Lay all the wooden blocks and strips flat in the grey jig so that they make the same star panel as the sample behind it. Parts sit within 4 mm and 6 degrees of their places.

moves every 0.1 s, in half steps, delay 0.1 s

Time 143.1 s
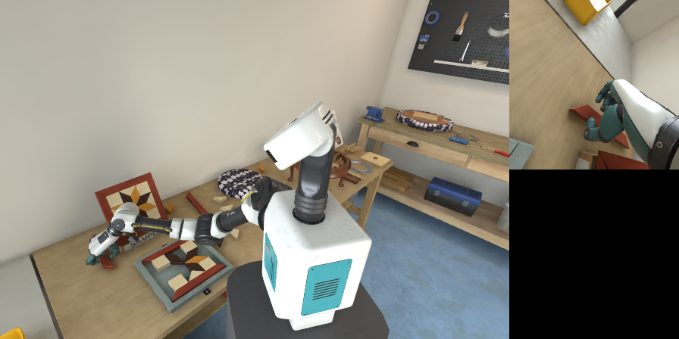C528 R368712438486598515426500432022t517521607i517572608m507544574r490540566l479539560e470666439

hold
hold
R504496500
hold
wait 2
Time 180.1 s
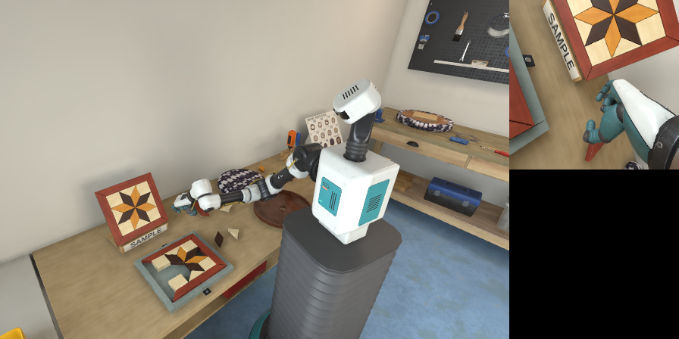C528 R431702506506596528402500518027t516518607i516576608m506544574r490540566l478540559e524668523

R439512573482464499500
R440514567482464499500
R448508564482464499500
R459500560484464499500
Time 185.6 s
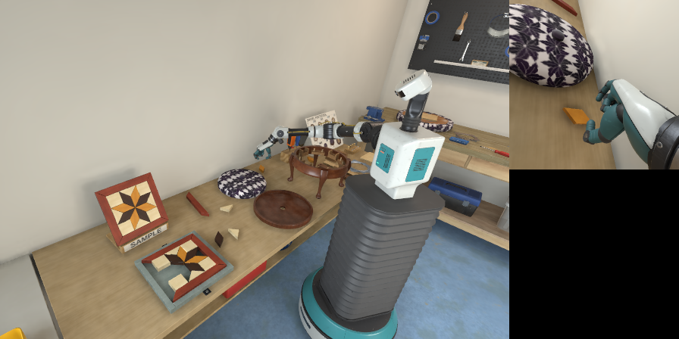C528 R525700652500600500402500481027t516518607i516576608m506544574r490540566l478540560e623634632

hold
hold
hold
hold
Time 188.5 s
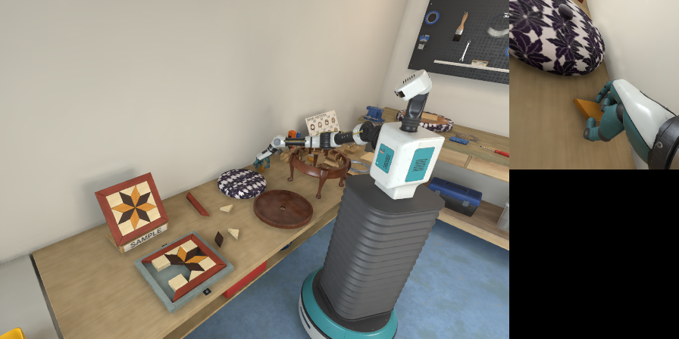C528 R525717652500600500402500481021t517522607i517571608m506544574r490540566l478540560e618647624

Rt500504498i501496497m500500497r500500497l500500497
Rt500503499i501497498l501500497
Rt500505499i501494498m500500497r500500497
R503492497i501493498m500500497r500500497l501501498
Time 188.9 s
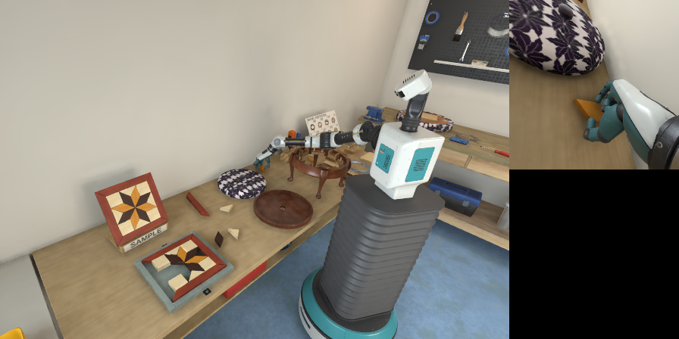C528 R525717652500600500402500481021t517521607i517570607m506544571r490540563l479540557e618647624

R504474498t500505498i501492498m500500497l500500498
R503452497t500506498m500500497r500500497l500500498
R498434486m500500497r500500497l500500498
R496428471
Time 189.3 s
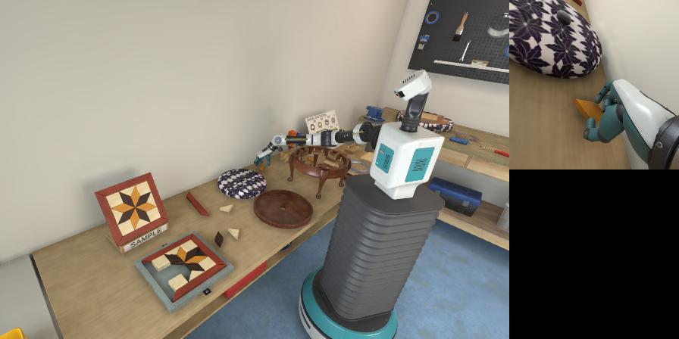C528 R525711652500600500402500481021t517521607i517570608m507544568r490540560l479540555e620644626

R492430449500502500500m500500497r500501498l500501498
R491438432500504500500
R491450418498508501500
R491454414498512501500m500501498r499501498l500501498
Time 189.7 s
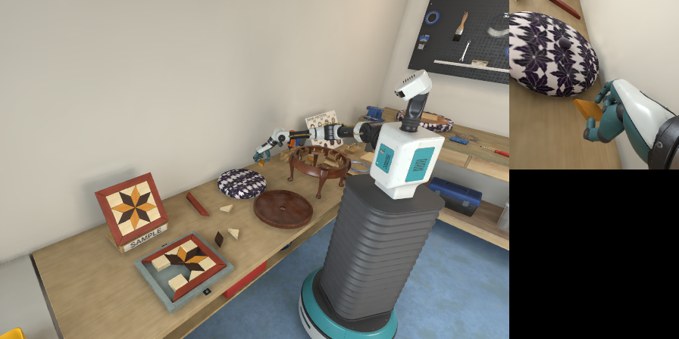C528 R523699642500600501401500483021t517521607i517570608m507544565r490541558l478541552e624636632

R493462408498516501500
R496468409500520500500
R500474423499518498500r500502499
R501476445500514500500
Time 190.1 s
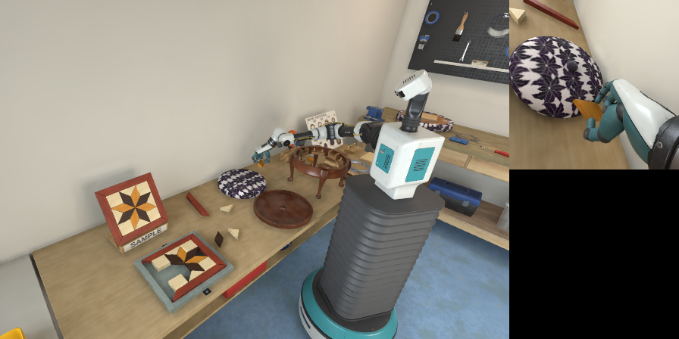C528 R521693625500600500400500495021t517521607i517570608m507545563r490542556l478542551e626634633

R501486469500508500500
R503494488
hold
hold
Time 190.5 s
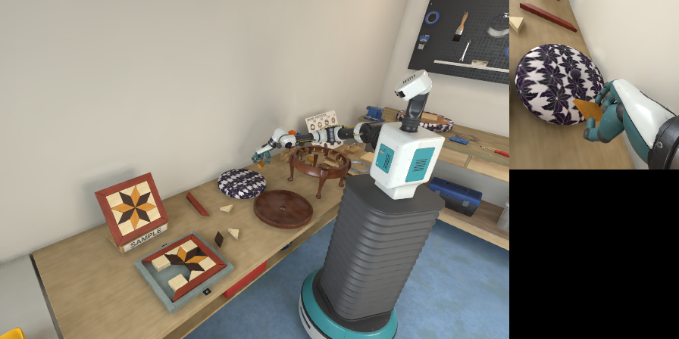C528 R521691620500600500400500500021t517521607i517570608m507545563r490543556l478542551e626639631

hold
hold
R501496497
R501498497
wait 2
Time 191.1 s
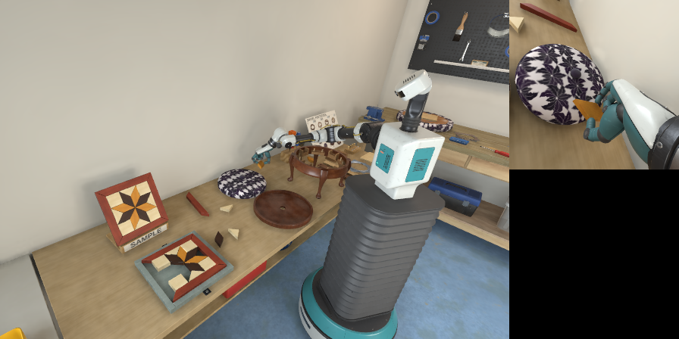C528 R521691620500600500400500499021t517521607i517570608m507545563r490543556l478542551e626639631

hold
hold
B505502504
B513507510
B523512517
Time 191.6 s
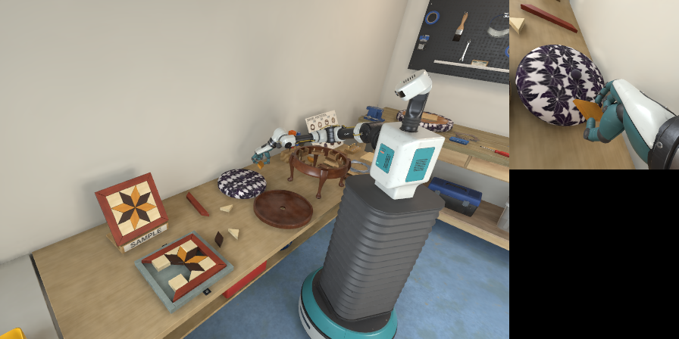C528 R520691618500600500400500499021t517521607i517570608m507545563r490543556l478542551e625639631

B532517524
B539521530
B544524534
B548526537
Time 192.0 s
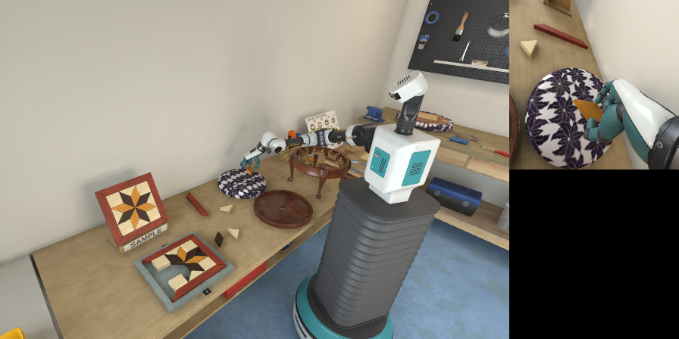C528 R502691596500600500400500492021t517521607i517570608m507545563r490543556l478542551e608640618

B549527538
B548527537
B546525535
B541522532
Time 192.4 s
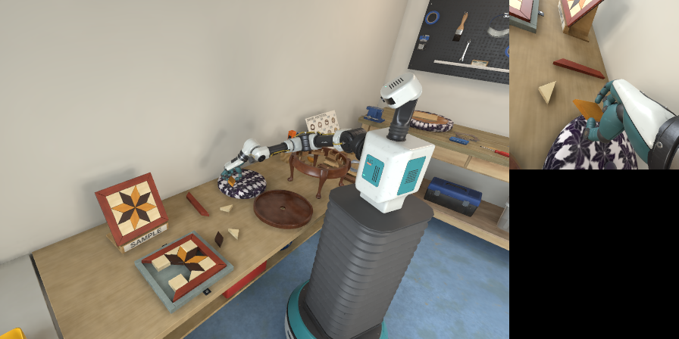C528 R478691562500600500402500481021t517521607i517570608m507545563r490543556l478542551e582639596

B534518526
B526514520
B517509513
B508504507
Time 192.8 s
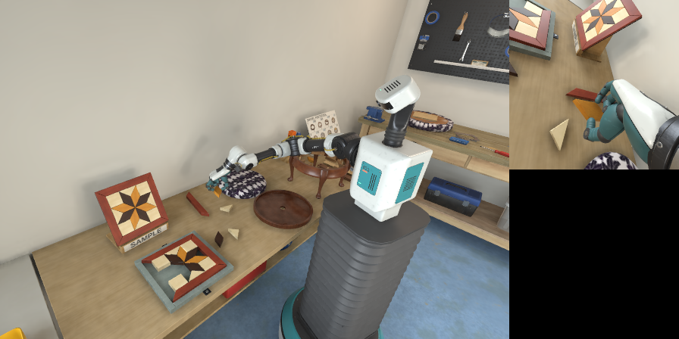C528 R464691538500600501403500474021t517521607i517570608m507545563r490543556l478542551e564638578

B506500504
B511498507
B520497513
B529496519
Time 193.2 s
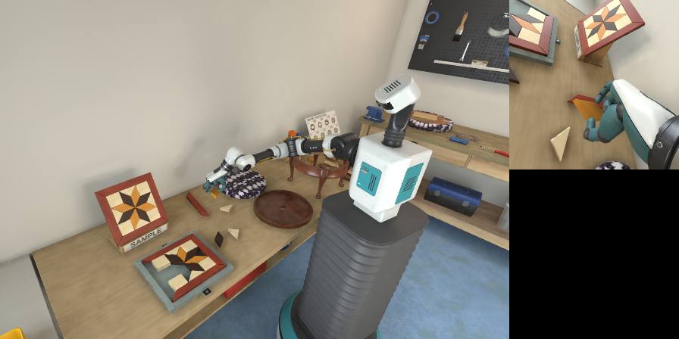C528 R461690534500600500404499472021t517521607i517570608m507545563r490543556l478542551e559638574

B537495524
B543494528
B547494531
B549494533
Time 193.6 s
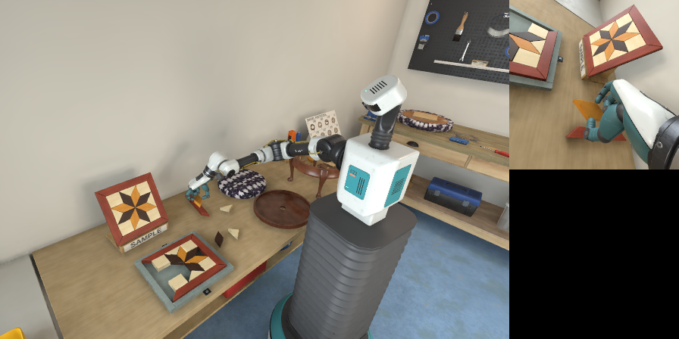C528 R441691515500600500406500465021t517521607i517570608m507545563r490543556l478542551e539640563

B551494534
B550494533
B548494532
B544494529
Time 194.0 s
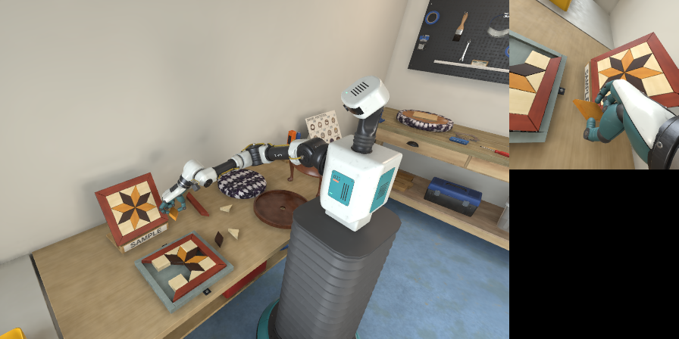C528 R419691488500600500410500457021t517521607i517570608m507545563r490543556l478542551e512639546

R504496500 B538495525
B532496521
B525496517
B515497511
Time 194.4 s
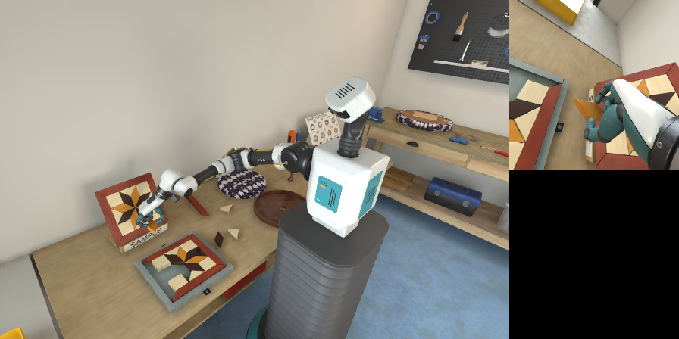C528 R405691467500600500413500450021t517521607i517570608m507545563r490543556l478542551e492639531

B507499505
hold
hold
hold
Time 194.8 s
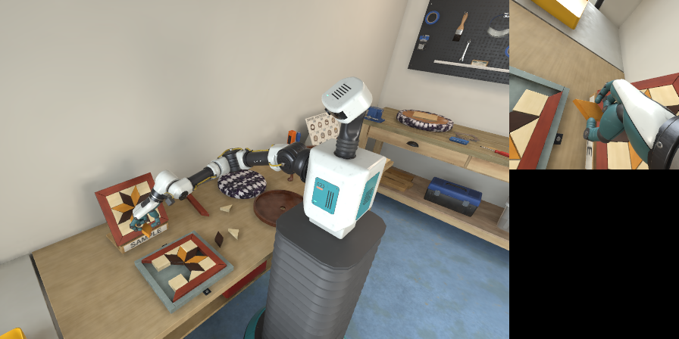C528 R402691463500600500414500449021t517521607i517570608m507545563r490543556l478542551e487638526

hold
hold
R517502490
R536506477500502500500
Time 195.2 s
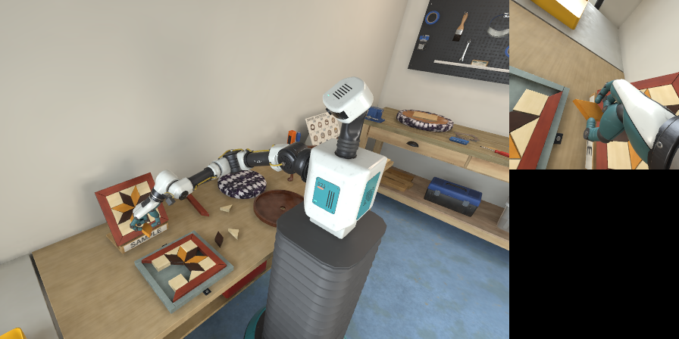C528 R402691463500600500414500449021t517521607i517570608m507545563r490543556l478542551e487639526

R560512458500504500500
R578518445500506500500
R591526434500506500500
R597528431500508500500
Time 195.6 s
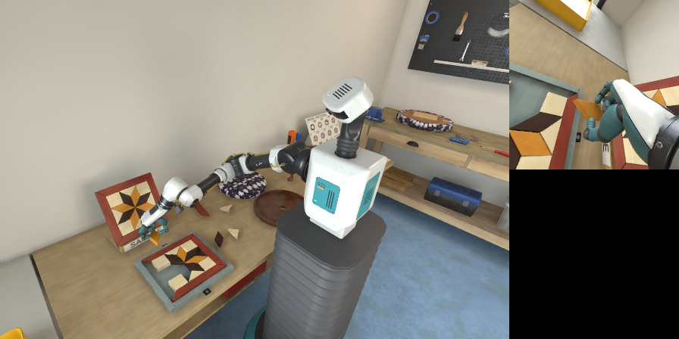C528 R414695455500600500412500452021t517521607i517570608m507545563r490543556l478542551e490645526

R597526429500508500500
R597526429500508500500
R597528431500506500500
R595530433500506498500
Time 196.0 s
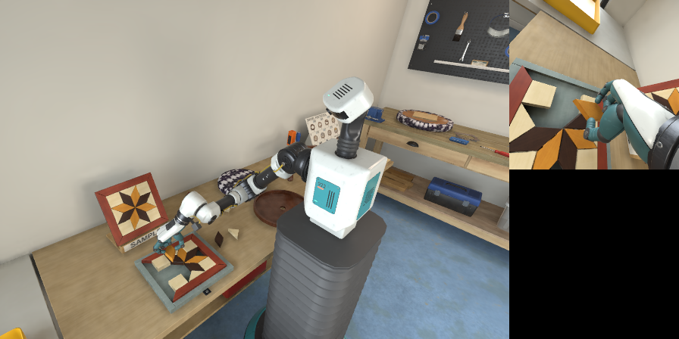C528 R433700441500600500410500457021t517521607i517570608m507545563r490543556l478542551e504668513

R580530441500506498500
R559528455
R532518477
R513508491
